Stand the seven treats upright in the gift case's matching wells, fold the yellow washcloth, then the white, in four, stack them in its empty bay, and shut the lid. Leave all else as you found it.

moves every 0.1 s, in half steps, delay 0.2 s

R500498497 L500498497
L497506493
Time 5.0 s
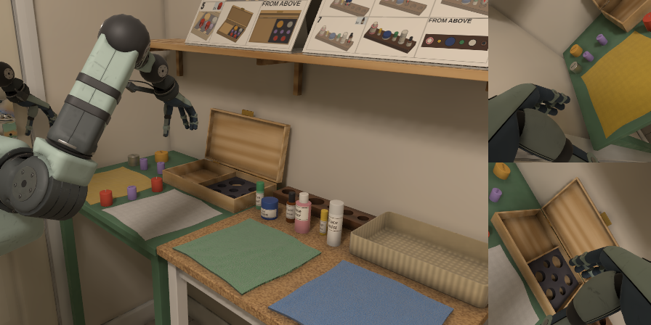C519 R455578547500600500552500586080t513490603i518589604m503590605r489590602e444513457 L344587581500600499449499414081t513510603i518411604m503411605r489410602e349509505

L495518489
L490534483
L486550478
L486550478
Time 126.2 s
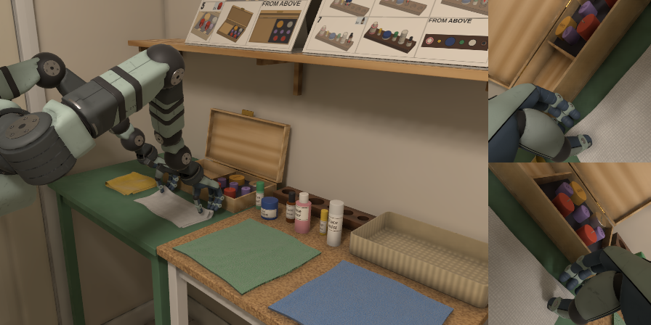C519 R473633538500600500573500569026t513520605i518559606m503557605r489559602e456527481 L438633577500600500425500434026t513480604i518441606m503442606r488443603e373536537

R496466499 L497478498
R493456500500496500500t500498500i500501500m500502500r500501500 L497474498
R489460502500486500500t500495500i500505500m500505500r500505500 L497472498
R483474503500474500500t500493500i500507500m500507500r500507500 L493470495500502500500
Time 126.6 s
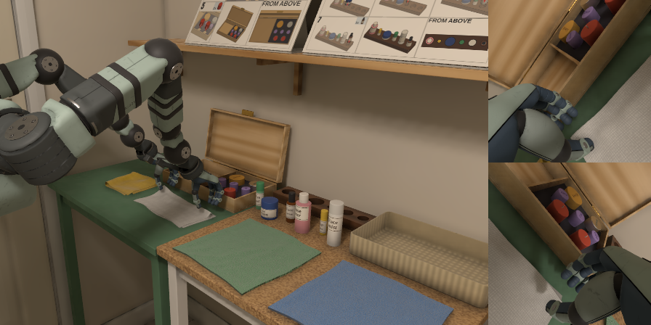C519 R473628539500600500572500569030t513518604i518561605m503560605r489561602e456524480 L438630577500600500425500434031t513483604i517439605m503439605r489439602e372534536

R479486505500466500500 L485468490500504500500
R478492507501464498500 L477462484501508498500
R475496507500462500500 L472458480501510498500
R475494507500462500500 L469458478500510497500
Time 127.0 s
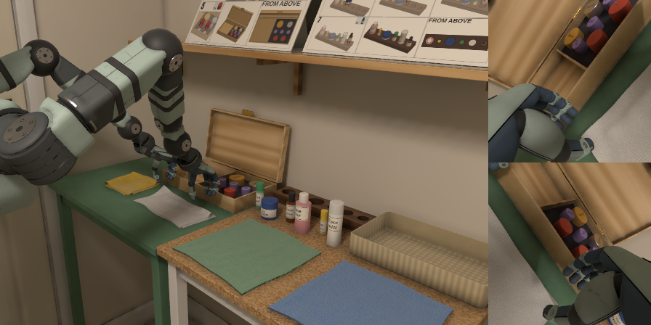C519 R470623540500600500558500582043t513512604i518567605m503567605r489568602e456519476 L437623575500600501423501436031t513483604i517439605m503439605r489439602e370529535

R475494507500462500500 L467460477501510496500
R475496507500464500500 L467462474502512497500
R475496507502464501500 L466462476501512498500
R477494505500462500500 L466462476501512498500
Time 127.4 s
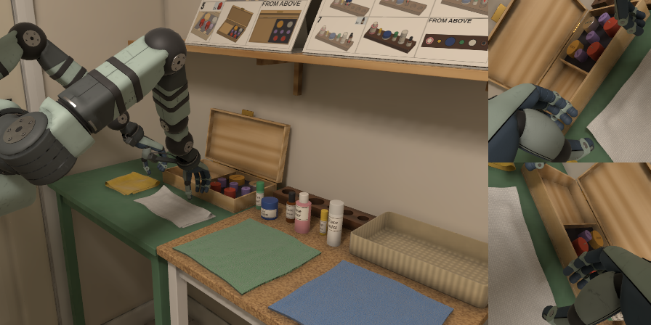C519 R465623541500600500533500594044t513511604i518568605m503568605r489568602e459519473 L431615571503600501419503442031t513483604i517439605m503439605r489439602e364518534

R477494505500462500500 L464462475501512498500
R475494507500464500500 L464462475501512498500
R475496507500464500500 L466462476501512498500
R475496507500464500500 L466462476502512497500
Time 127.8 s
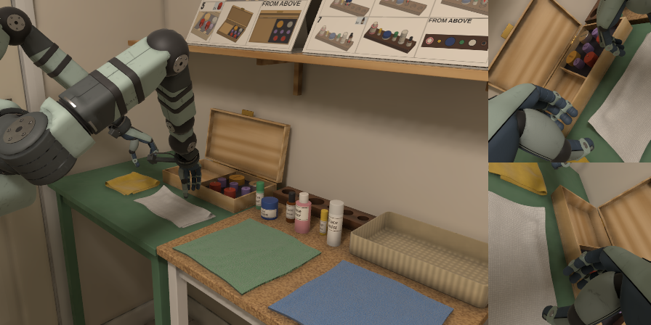C519 R460622543500600500506500600044t513511604i518568605m503568605r489568602e460519472 L424607566504600502414505450031t513483604i517439605m503439605r489439602e356509532

R475496507500464500500 L466462476501512496500
R477496505500462500500 L466464476500512497500
R477496505502462501500 L466464476501512498500
R477496505502464501500e504516508 L466464476501512498500
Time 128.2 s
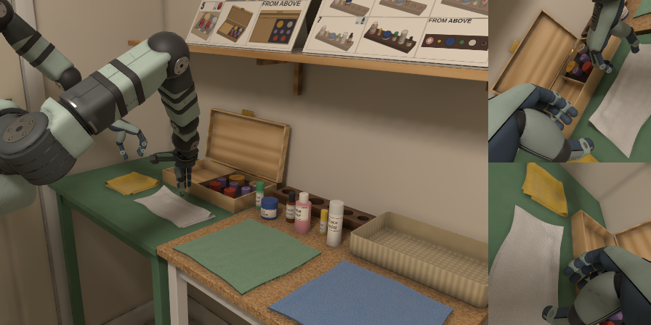C519 R455621545500600500479500598044t513511604i518568605m503568605r489568602e460521473 L417599561507600503410508458031t513483604i517439605m503439605r489439602e348502530

R475496507500464500500e502516511 L469464475501512498500
R474496506500464500500 L470466476501512498500
R474496506500464500500 L474472481501510498500
R478496507500466500500 L479478485501506498500
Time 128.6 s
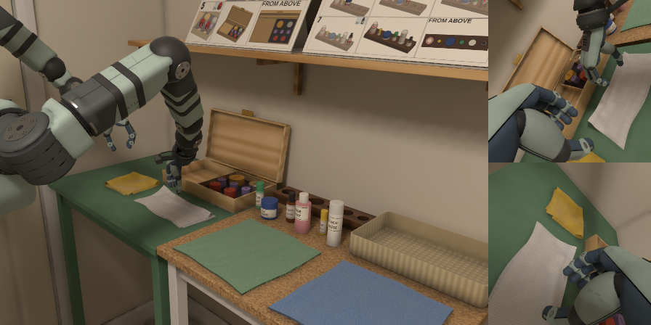C519 R450621547500600500454500589044t513511604i518568605m503568605r489568602e461523474 L410592556509600503406509466031t513483604i517439605m503439605r489439602e338496527

R482496504500472500500 L482482487501504498500
R489496502500480500500 L485484490500504500500
R493498500 L491490491
L498494496500502500500
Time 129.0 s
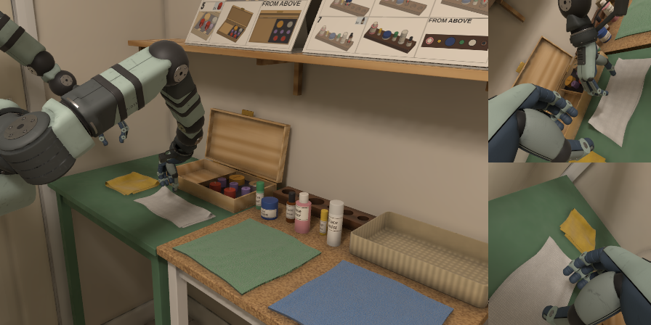C519 R446620548500600500435500576044t513511604i518568605m503568605r489568602e459525477 L406587553510599504405511470031t513483604i517439605m503439605r489439602e332493524

hold
hold
R503514502 L498500499
R507530507
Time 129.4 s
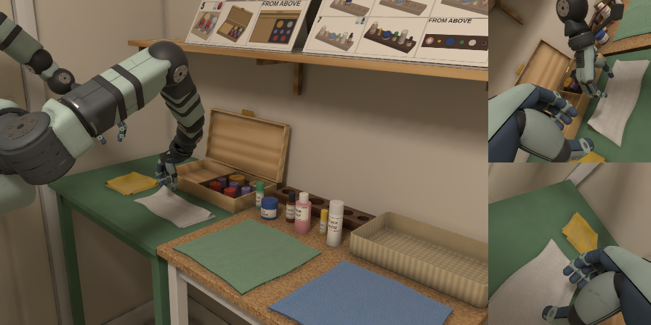C519 R446620548500600500433500574044t513511604i518568605m503568605r489568602e459526478 L406586552510599503405510472031t513483604i517439605m503439605r489439602e330493523

R512546511
R511552513
R509548509
R504538505
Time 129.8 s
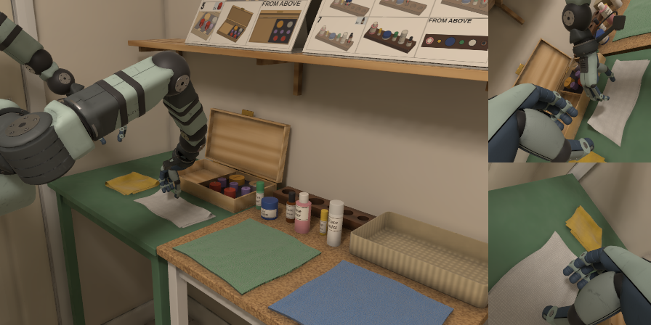C519 R448628550500600499433500574044t513511604i518568605m503568605r489568602e460531481 L406587552510599503405510472031t513483604i517439605m503439605r489439602e330493523

R500530500
R498526496
R500514497
hold
